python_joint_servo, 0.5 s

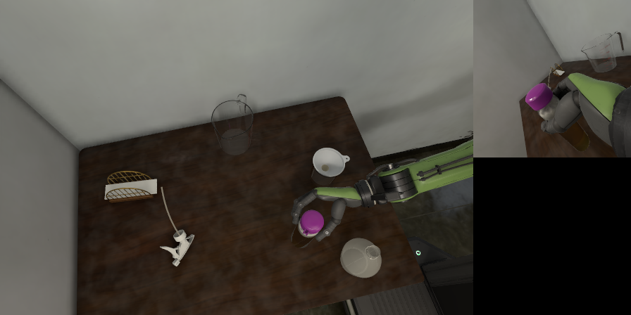R joints -19 24 98 -7 99, 478 -263 150, 71 59 -38, 64 -77 0, 48, tips 15 15 125, 21 77 125, 4 79 125, -12 79 122. Torso joints 805. Camera 644 -120 898, -5 -43 -90, -98 20 -5
arm.servo_j([-0.332, 0.413, 1.713, -0.120, 1.736])
arm.gripper.move(0.048)
arm.move_thumb(0.015, 0.015, 0.125)
arm.move_index(0.021, 0.077, 0.125)
arm.move_middle(0.004, 0.079, 0.125)
arm.move_ring(-0.012, 0.079, 0.122)
torso.move(0.805)

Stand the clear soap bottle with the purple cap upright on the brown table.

arm.servo_j([-0.332, 0.415, 1.713, -0.120, 1.738])
arm.gripper.move(0.030)
arm.move_thumb(0.016, 0.037, 0.120)
arm.move_index(0.020, 0.064, 0.123)
arm.move_middle(0.004, 0.072, 0.123)
arm.move_ring(-0.012, 0.073, 0.121)
